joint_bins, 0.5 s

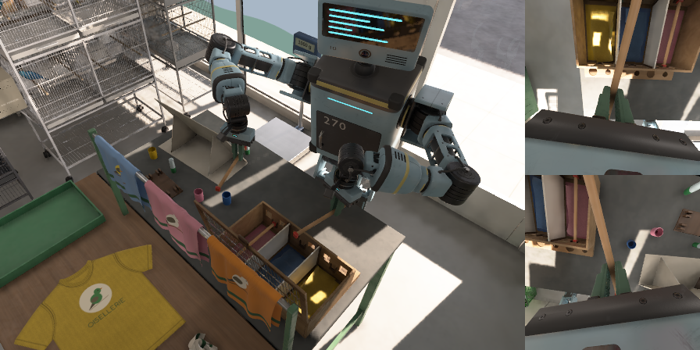R joints 140 52 -122 112 108 -78 41, 436 -268 320, 7 2 -100, 20 -98 0, 11. L joints 107 33 -81 101 92 -97 47, 471 132 322, 8 -3 -100, -37 -93 0, 11. Torso joints 497. Base. Camera 1221 342 1242, -59 -38 -72, -54 84 0

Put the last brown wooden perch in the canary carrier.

128 127 128 127 128 128 128 0 128 129 128 128 128 128 127 1 128 129 134 128
